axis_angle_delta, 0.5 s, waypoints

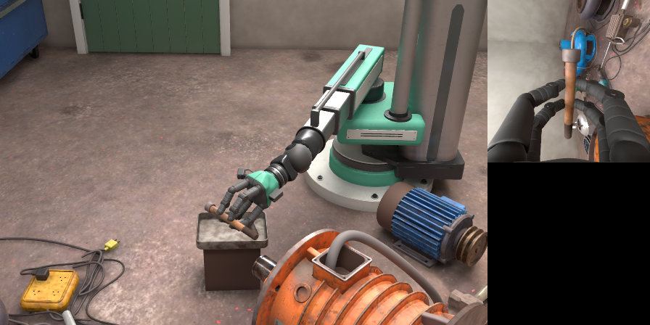R 459 824 390, 66 71 -24, -12 -22 -97, 9, tips 18 -10 146, 18 15 146, -18 13 145, -18 -12 145. Camera 349 1907 1184, 6 -86 -51, -100 -6 -1

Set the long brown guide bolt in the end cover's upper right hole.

position: 0.0 0.0 -10.9; rotation: -0.98 -0.16 0.08 0.1; gripper: 0.0; thumb: 0.0 2.2 -1.2; index: 0.0 -3.3 -1.8; middle: 0.0 -3.2 -1.8; ring: 0.0 3.1 -1.8
